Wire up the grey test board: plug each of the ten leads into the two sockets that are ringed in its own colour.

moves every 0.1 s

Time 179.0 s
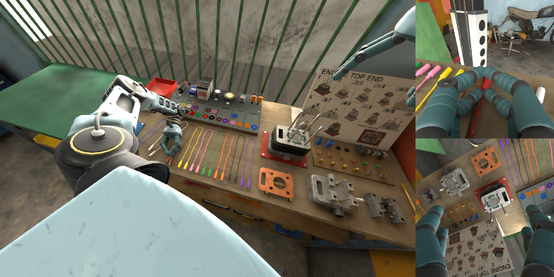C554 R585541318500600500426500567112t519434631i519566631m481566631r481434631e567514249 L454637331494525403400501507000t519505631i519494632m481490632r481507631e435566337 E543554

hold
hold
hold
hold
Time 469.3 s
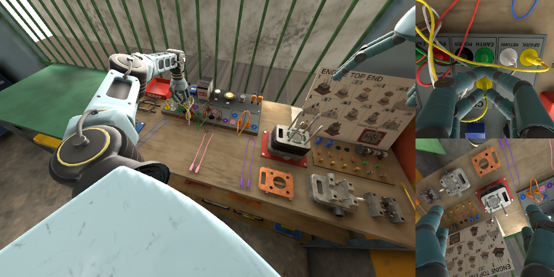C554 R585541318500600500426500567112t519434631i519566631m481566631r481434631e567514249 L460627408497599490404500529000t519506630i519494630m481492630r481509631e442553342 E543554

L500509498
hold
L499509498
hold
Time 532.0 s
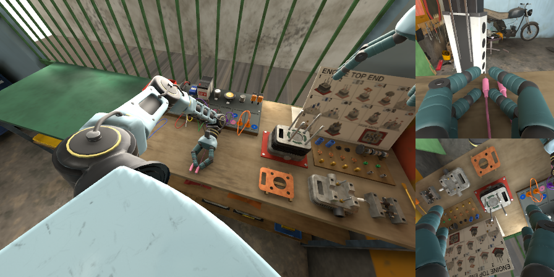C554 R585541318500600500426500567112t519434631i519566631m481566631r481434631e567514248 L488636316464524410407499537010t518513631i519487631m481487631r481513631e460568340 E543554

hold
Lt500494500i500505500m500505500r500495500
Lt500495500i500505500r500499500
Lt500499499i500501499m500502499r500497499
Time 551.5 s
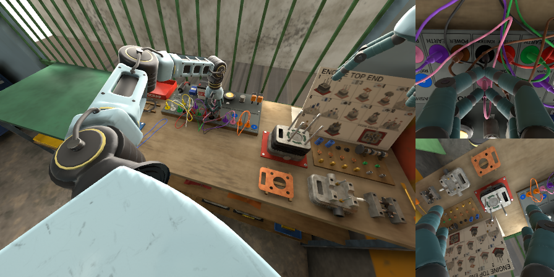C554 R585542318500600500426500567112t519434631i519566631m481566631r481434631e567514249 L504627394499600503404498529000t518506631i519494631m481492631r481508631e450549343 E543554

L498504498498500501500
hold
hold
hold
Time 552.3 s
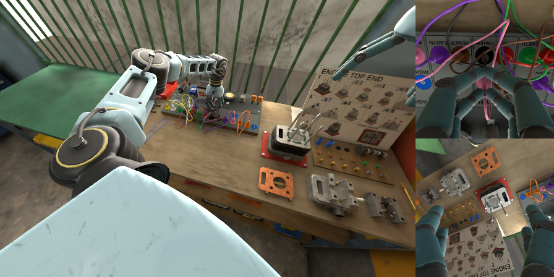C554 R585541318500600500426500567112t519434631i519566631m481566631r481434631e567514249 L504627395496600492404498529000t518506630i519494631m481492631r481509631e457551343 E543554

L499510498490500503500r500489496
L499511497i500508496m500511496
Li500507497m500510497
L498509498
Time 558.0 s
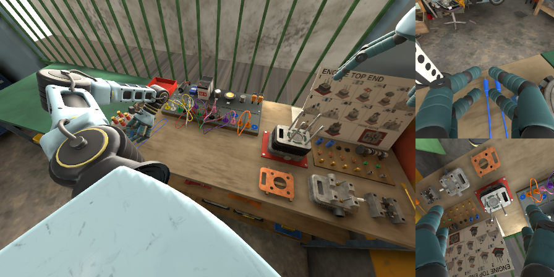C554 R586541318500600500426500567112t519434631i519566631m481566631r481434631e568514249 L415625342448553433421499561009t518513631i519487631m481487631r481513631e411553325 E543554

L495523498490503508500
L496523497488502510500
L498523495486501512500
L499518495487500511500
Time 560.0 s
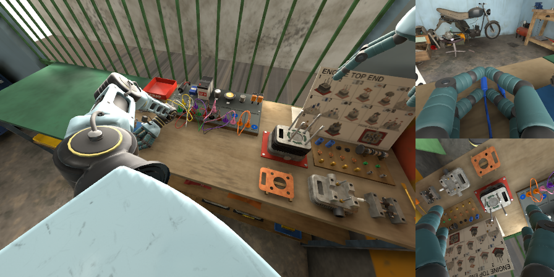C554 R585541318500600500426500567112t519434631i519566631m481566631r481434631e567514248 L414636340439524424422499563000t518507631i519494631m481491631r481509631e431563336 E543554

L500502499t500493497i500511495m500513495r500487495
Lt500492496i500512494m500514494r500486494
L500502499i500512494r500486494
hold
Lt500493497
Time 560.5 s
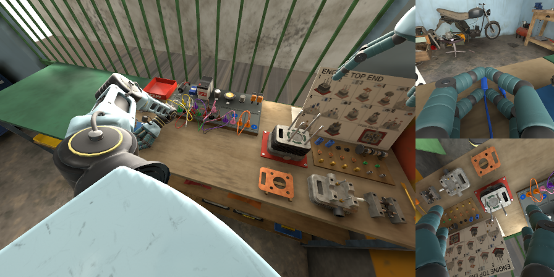C554 R585541318500600500426500567112t519434631i519566631m481566631r481434631e567514249 L414637341439523424422499563000t518506630i519494631m481492631r481509631e432564337 E543554

L500501499t500494498i500510495m500512495r500488495
L500500499t500495498i500509496m500511495r500489495
L500498499i500508496m500510496r500490496
L500495499t500495498
L500491499501500499500t500496498i500507497m500509496r500491496
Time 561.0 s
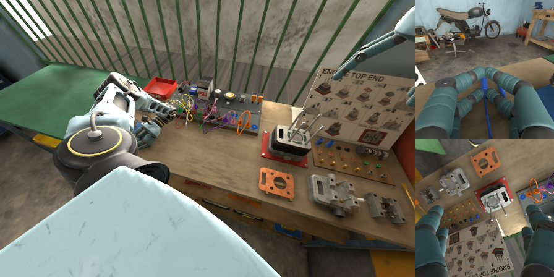C554 R585541318500600500426500567112t519434631i519566631m481566631r481434631e567514248 L414636340439524424422500563000t518506630i519494631m481492631r481509631e431563336 E543554

L501485500502500498500
L501484501503500498500
L501488500
Li500507497m500509497r500491497
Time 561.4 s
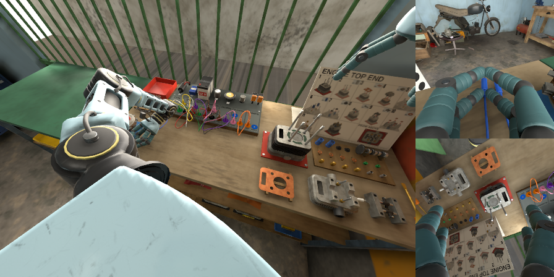C554 R585541318500600500426500567112t519434631i519566631m481566631r481434631e568514248 L414632341439527425422499563000t518506630i519494631m481492631r481509631e427560335 E543554

hold
Lr500492497
hold
L502497498502500498500m500508496
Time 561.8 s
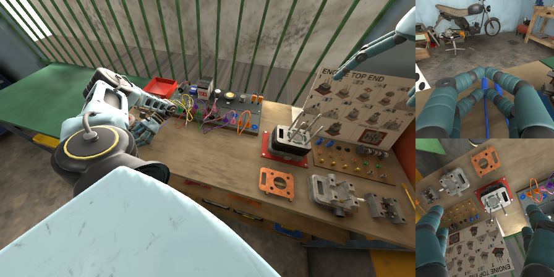C554 R585541318500600500426500567112t519434631i519566631m481566631r481434631e567514248 L414632341439527425422499563000t518506630i519494631m481492632r481509631e427559335 E543554

L514487498510500491500
L529476496519500484500
L546471492521500484500
L556473487517500487500
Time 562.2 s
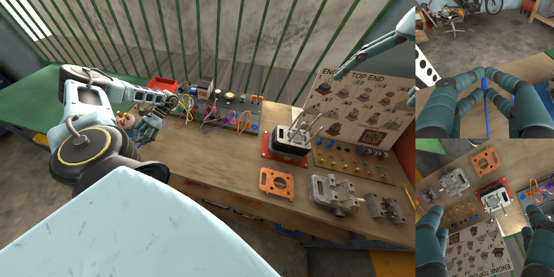C554 R585541318500600500426500567112t519434631i519566631m481566631r481434631e568514248 L424625340445550433423499563000t518506630i519494631m481491631r481509631e416554329 E543554

L563478484510499492500
L565481483506499494500
L566483483504499496500
L566483482504499496500
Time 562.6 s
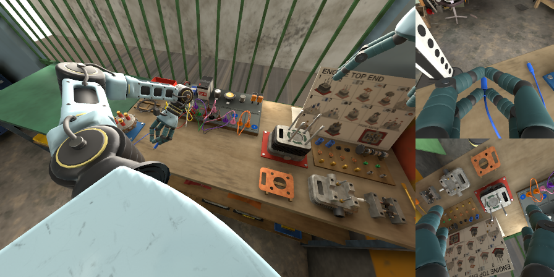C554 R586541318500600500426500567112t519434631i519566631m481566631r481434631e567514248 L443620336448558437423499563000t518506630i519494631m481491631r481509631e417552330 E543554

L566483481503499496500
L566483480503499496500
L566483481504499496500
L566484483505498496500e538492519
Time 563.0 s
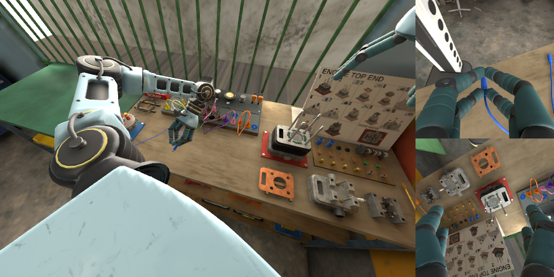C554 R585541318500600500426500567112t519434631i519566631m481566631r481434631e567514248 L468614330451564441423499563000t518506630i519494631m481491631r481509631e427551336 E543554

L567484487506498495500
L568486491508499493500
L568488498511499490500
L568490504513499488500
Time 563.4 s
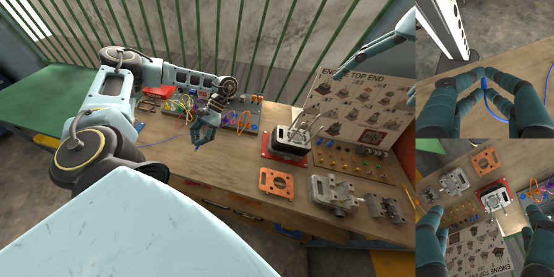C554 R585541318500600500426500567112t519434631i519566631m481566631r481434631e567514248 L490610328457573448422499563000t518506630i519494631m481491631r481509631e440548341 E543554

L566492513516499486500
L564495520519499484500
L562497527521499482500
L559500531523499481500
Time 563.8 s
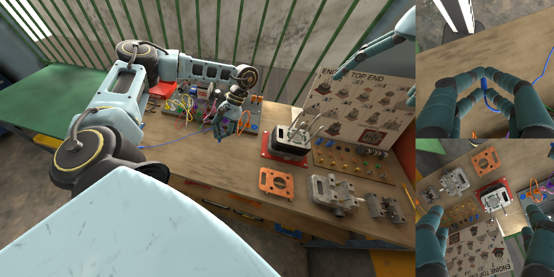C554 R585541318500600500426500567112t519434631i519566631m481566631r481434631e567514248 L512609336471589465421499562000t518506630i519494631m481491631r481509631e452545342 E543554

L558501534524499481500e525491500
L557502535524499481500e524491499
L557502536524499481500
L557503537524499481500
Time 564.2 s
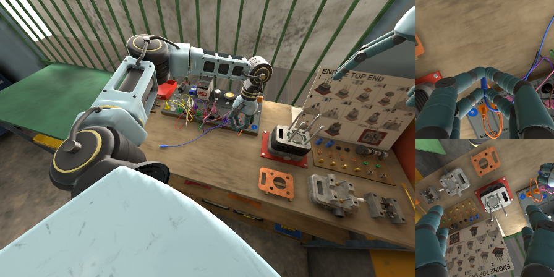C554 R585541318500600500426500567112t519434631i519566631m481566631r481434631e567513248 L528610347489598487421499561000t518506630i519494631m481491631r481509631e460542342 E543554

L556504537525500481500
L555504536524500481500
L549503531522500483500
L540502525518500486500
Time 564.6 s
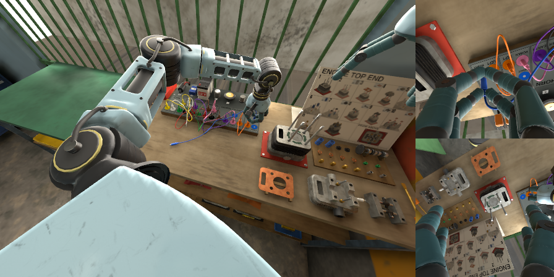C554 R585541318500600500426500567112t519434631i519566631m481566631r481434631e567513248 L549611361511598515420499560000t518506630i519494631m481491631r481509631e467543342 E543554

L526501516512500491500
hold
hold
hold
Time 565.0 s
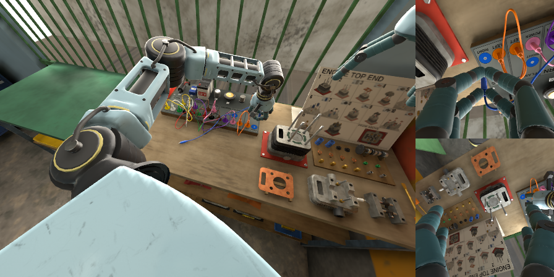C554 R585541318500600500426500567112t519434631i519566631m481566631r481434631e567513248 L554611365516596523420499560000t518506630i519494631m481491631r481509631e470543341 E543554

hold
L498520497501500501500
L497538496502500502500
L498543497
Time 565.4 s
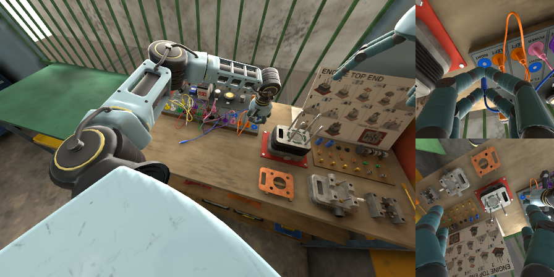C554 R585541318500600500426500567112t519434631i519566631m481566631r481434631e567513248 L553619364515596524420498560000t518506630i519494631m481491631r481509631e471545341 E543554

L500534499502500502500
L501522500502500502500
L501515499502500503500
L501510497500500504500
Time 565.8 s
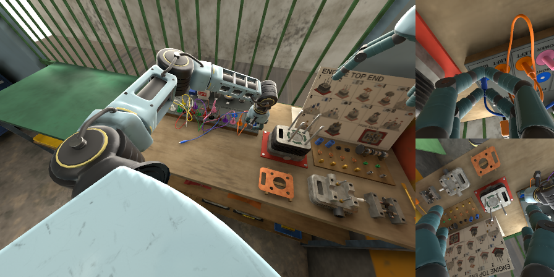C554 R585541318500600500426500567112t519434631i519566631m481566631r481434631e567513248 L553626364513596525420495560000t518506630i519494631m481491631r481509631e474549340 E543554

L501507497496499506500
L499505499491499509500
L498504503486499511500
L499503504484499512500
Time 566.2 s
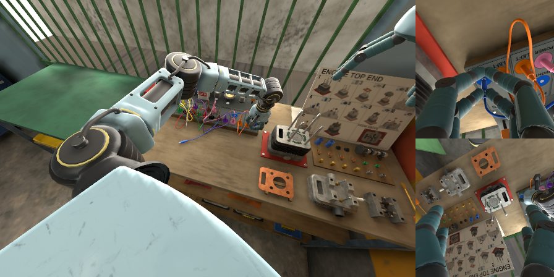C554 R585541318500600500426500567112t519434631i519566631m481566631r481434631e567514249 L554627365505598519420493560000t518506630i519494631m481492631r481509631e479551340 E543554

L501502503485499511500
L501502500490499507500t500498500i500504499m500505499r500494498
Lt500496499i500506497m500507498r500491497
Li500507497
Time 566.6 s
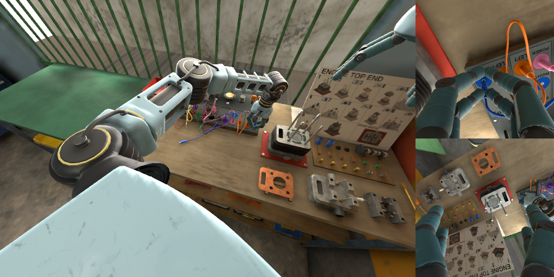C554 R585541318500600500426500567112t519434631i519566631m481566631r481434631e567514249 L554627366496600506420493560000t518506631i519494631m481493630r481510631e486553336 E543554

Lt500496498
L499504498499500501500
hold
hold
hold
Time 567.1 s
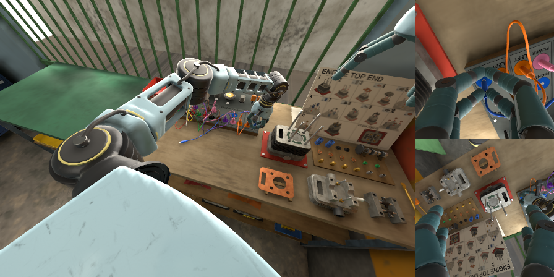C554 R585541318500600500426500567112t519434631i519566631m481566631r481434631e567514249 L554627365496600506420493560000t518506631i519494631m481493630r481510631e486553336 E543554

L499505499496500503500t500496498m500508497r500490496
L499506499494500504500
L499508499493499505500
L499510499494499505500
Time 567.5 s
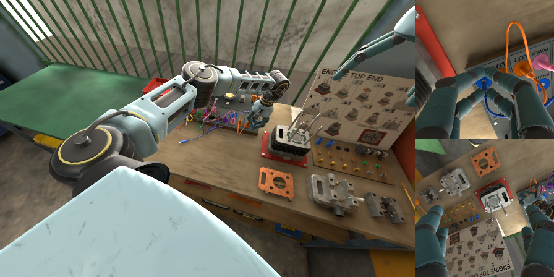C554 R585541318500600500426500567112t519434631i519566631m481566631r481434631e567514249 L554627366492600501420493560000t518506630i519494631m481493630r481510631e490554335 E543554

L498511498
L498512498
L497512498
hold
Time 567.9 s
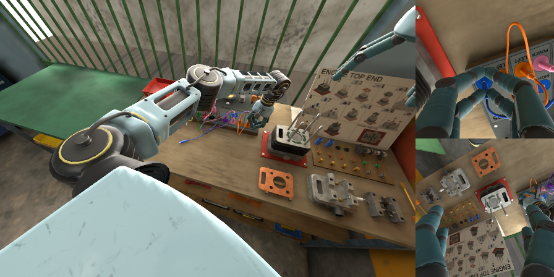C554 R585541318500600500426500567112t519434631i519566631m481566631r481434631e567514250 L555627366491600500420493559000t518506630i519494631m481494629r481511631e493556334 E543554

hold
hold
L498513498i500508497
L498514498
hold
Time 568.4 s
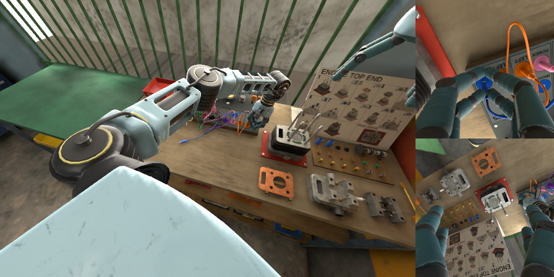C554 R585541318500600500426500567112t519434631i519566631m481566631r481434631e568514250 L555627366491600500420493559000t518506630i519494631m481494629r481511631e493556334 E543554

Lm500506499
hold
hold
L499512498
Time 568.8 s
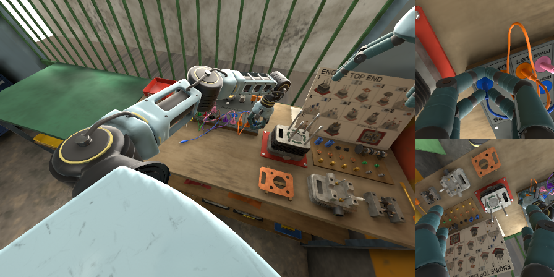C554 R585541319500600500426500567112t519434631i519566631m481566631r481434631e568514250 L555628366491600500420492559000t518506630i519494631m481494629r481512631e493556333 E543554

L500513497
L498513498
L497513500
Lt500495498i500508496r500485495
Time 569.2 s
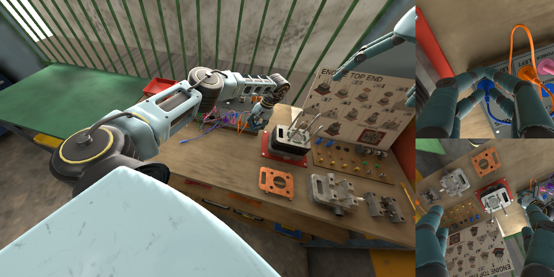C554 R585542318500600500426500567112t519434631i519566631m481566631r481434631e567514250 L554630365490599499420492560000t518506630i519494631m481493630r481513632e494557333 E543554

L499503500t500494497i500509495m500509496r500485494
Lt500494498
L499501499499500500500
hold
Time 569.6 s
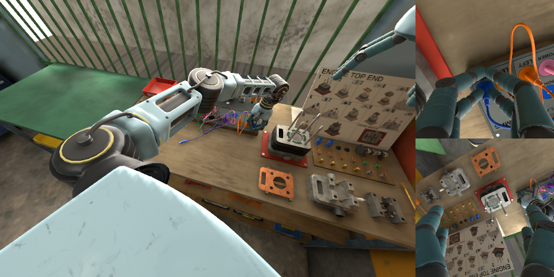C554 R585541318500600500426500567112t519434631i519566631m481566631r481434631e567514249 L554631365490599499420493560000t518506631i519495630m481492631r481512632e493557332 E543554

Li500509496
Lm500511496
hold
L500499499i500509496
L500496498
L500495498
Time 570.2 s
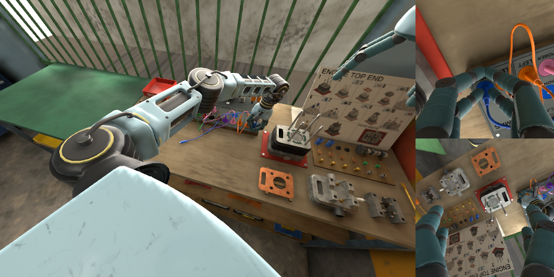C554 R585541318500600500426500567112t519434631i519566631m481566631r481434631e567514248 L554631365490599498420493560000t518506631i519494631m481492631r481513632e493557332 E543554

hold
hold
hold
L499499498
L499499498
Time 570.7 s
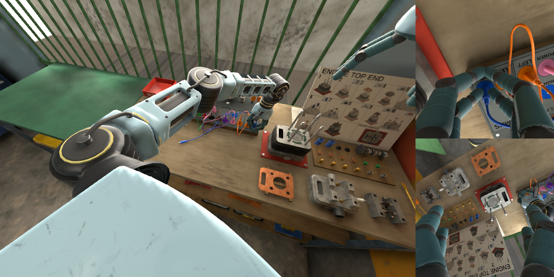C554 R585541318500600500426500567112t519434631i519566631m481566631r481434631e567513248 L554630364490599498420493560000t518506631i519494631m481491632r481512632e493557332 E543554

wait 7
L500498498t500497498i500507497m500509496r500488495
L500496499t500503500i500499499m500501498r500495498
Lt500510500i500491500m500494499r500503499
Lt500510501i500488501m500492500r500505499
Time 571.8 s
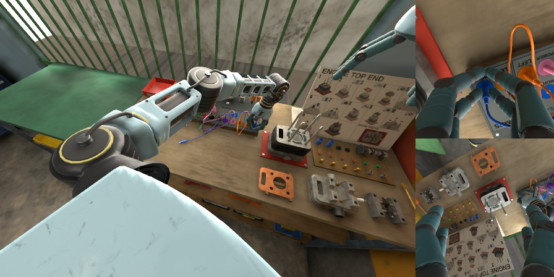C554 R585541318500600500426500567112t519434631i519566631m481566631r481434631e567513248 L554630364490599498420493560002t518510631i519492630m481489631r481513632e493557332 E543554

L500498498i500490501m500492500r500505499
Lm500495500r500504499
Lm500498500
Lr500502500
L499498498
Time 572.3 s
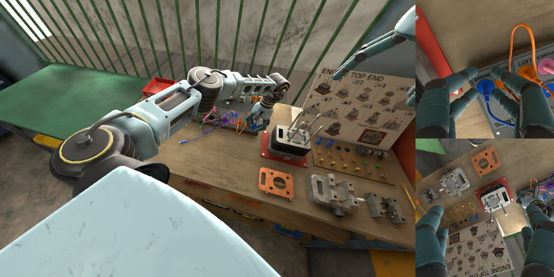C554 R585541318500600500426500567112t519434631i519566631m481566631r481434631e567513248 L554630364490599498420493560018t518517631i519482631m481482631r481518631e493557332 E543554

L499496498
L499491498
L499484499
L494472498498502500500
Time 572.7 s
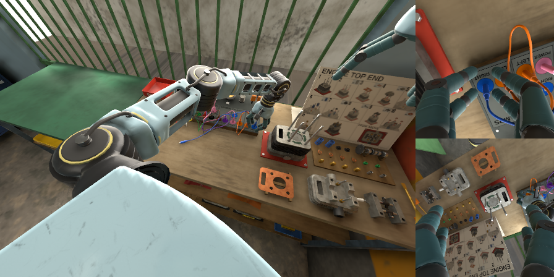C554 R585541318500600500426500567112t519434631i519566631m481566631r481434631e567513248 L554628364490599498420493560018t518517631i519482631m481482631r481519631e492556332 E543554

L486459497495503500500r500499500
L472457494490506501500
L459464493487510504500t500498500i500502500m500501500
L448477491485513508500t500496500i500505500m500505500r500496500
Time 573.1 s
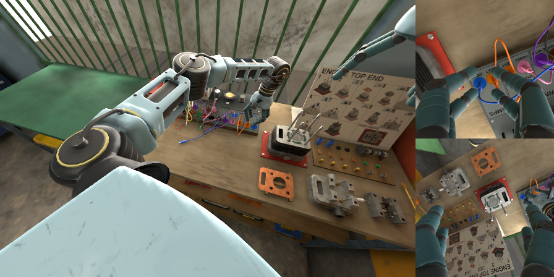C554 R585541318500600500426500567112t519434631i519566631m481566631r481434631e567513248 L549616363489599492423497564018t518517632i519482631m481482631r481518631e483549337 E543554

L443488490485515512500r500496500
L441496489486515514500t500499500i500501500m500501500r500498500
L440500488486515516500t500495498i500508497m500507497r500493498
L440503488487516517500t500499500i500501500m500501500r500498500
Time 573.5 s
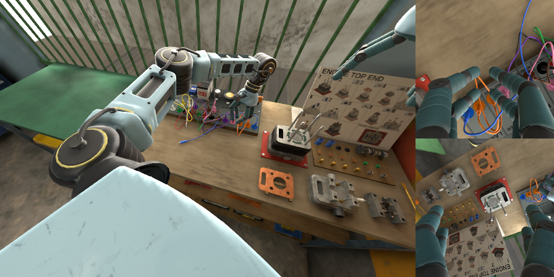C554 R585541318500600500426500567112t519434631i519566631m481566631r481434631e567513248 L530612360475595479435499576011t518513631i519486631m481486631r481515631e473548341 E543554

L439506488488516517500
L440509488489516518500e482501504
L440510488489516518500t500501500e484499504
L441512487490516519500i500499500e486500503
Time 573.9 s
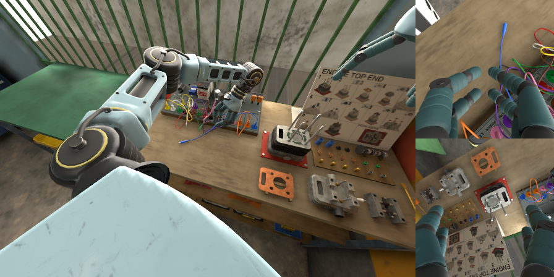C554 R585542318500600500426500567112t519434631i519566631m481566631r481434631e567513248 L507615356451583474452499588009t518512631i519488631m481487631r481513631e466549342 E543554

L441514487491516519500e485503502
L442516487492516519500
L442516487493516519500
L447515488494515518500
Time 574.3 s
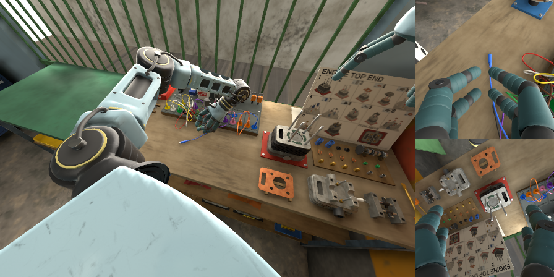C554 R585542318500600500426500567112t519434631i519566631m481566631r481434631e567513248 L487620352430568477469500595010t518513631i519487631m481487631r481513631e459550343 E543554

L454513489496513516500
L467510491497509512500
hold
hold
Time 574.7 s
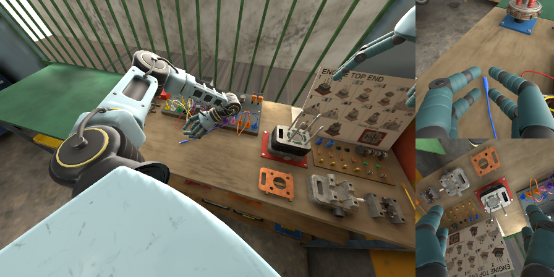C554 R585542318500600500426500567112t519434631i519566631m481566631r481434631e567513248 L475623350419556484481500598010t518513631i519487631m481487631r481513631e456552343 E543554

hold
hold
L495515501499500507500
L491529502498500514500
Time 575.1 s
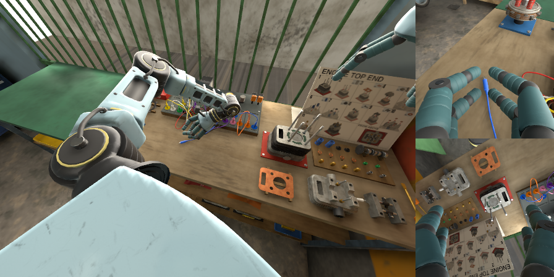C554 R585542318500600500426500567112t519434631i519566631m481566631r481434631e567513248 L474624350418554484481500598010t518513631i519487631m481487631r481513631e457553343 E543554

L491536502496500521500e544533492
L494531500496500522500e550532488
L497521498497500519500e545526487
L498512497498501513500e535518489
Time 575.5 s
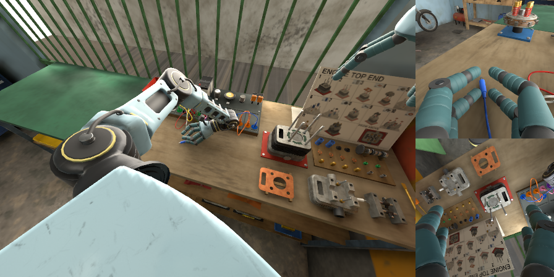C554 R585541318500600500426500567112t519434631i519566631m481566631r481434631e567513248 L471635350407532481480500598010t518513631i519487631m481487631r481513631e471563339 E543554

L499506497499501507500e521509492
L499502498500501503500
hold
hold
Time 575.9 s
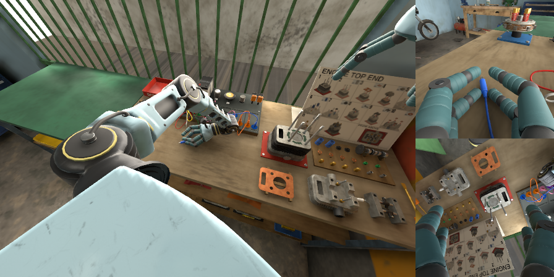C554 R585541318500600500426500567112t519434631i519566631m481566631r481434631e567513248 L471636350405525481481500598010t518513631i519487631m481487631r481513631e476565338 E543554

hold
hold
L501499499
Lt500495500i500505500m500505500r500496500
hold
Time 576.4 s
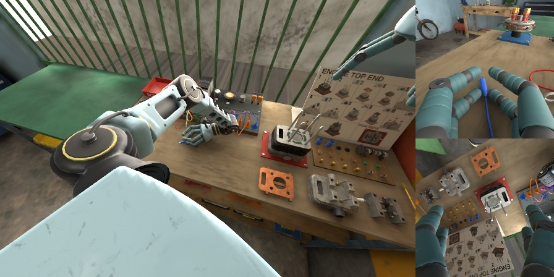C554 R585541318500600500426500567112t519434631i519566631m481566631r481434631e567513248 L471636350405525482481500598008t518512631i519488631m481488631r481512631e477565338 E543554

L501499499t500495500i500505500m500505500r500496500
Lt500495500i500505500m500501500r500498500
L500500499t500498499i500502499m500503499r500498499
L500501499t500496498i500506497m500508497r500493497
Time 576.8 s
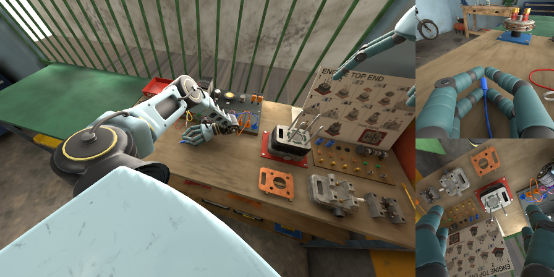C554 R585541318500600500426500567112t519434631i519566631m481566631r481434631e567513248 L471636350405525482481500598000t518506631i519492631m481490632r481510631e477565338 E543554

L500503499t500494496i500511494m500513494r500488495
Lt500495497i500509496m500511495r500490496
Lt500493497i500511495m500513494r500488495
Li500512494m500514493r500487494
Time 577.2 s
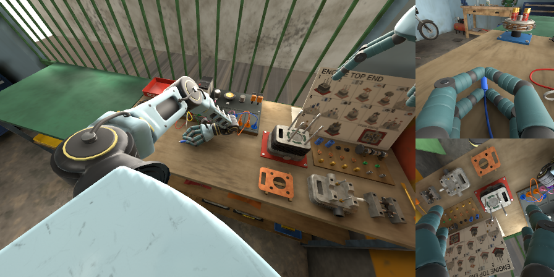C554 R585541318500600500426500567112t519434631i519566631m481566631r481434631e567514249 L471637351405525481481500598000t518506630i519494630m481492631r481509631e477566338 E543554

Li500511495m500514494
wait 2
L499501499t500494497i500510495m500512494r500489495
L499499499t500495498i500509496m500511495r500490496
L499497499i500508496m500510495r500491496
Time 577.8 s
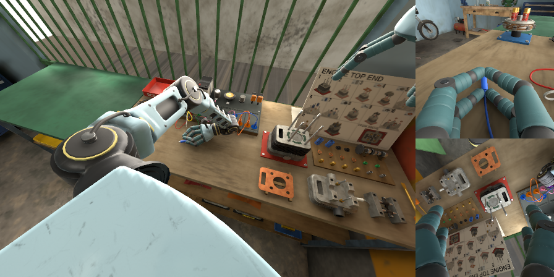C554 R585541318500600500426500567112t519434631i519566631m481566631r481434631e567514249 L471636351405525482481500598000t518505630i519494630m481492631r481509631e477566338 E543554

L500493499t500496498i500507497m500509496r500491497
L500487500501500498500r500492497
L500483501501500496500
L500486501
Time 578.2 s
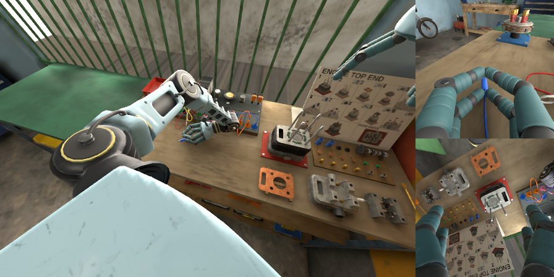C554 R585541318500600500426500567112t519434631i519566631m481566631r481434631e567513248 L471633351406528482481500598000t518506630i519494630m481492631r481509631e475562339 E543554

Lt500496499m500508497
Li500506498
Lr500493497
hold
Li500507497r500492497
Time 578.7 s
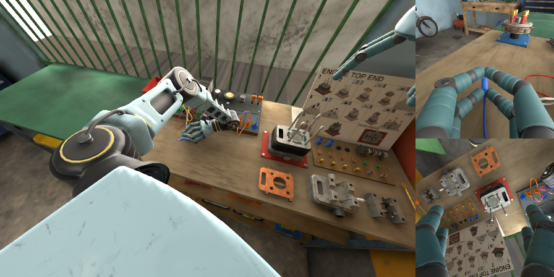C554 R585541318500600500426500567112t519434631i519566631m481566631r481434631e567514248 L471632351406529482481500598000t518506631i519493631m481492631r481509631e474561339 E543554

L506490503502496495500
L516474510504490487500
L527463517506485478500
L533462521508481473500
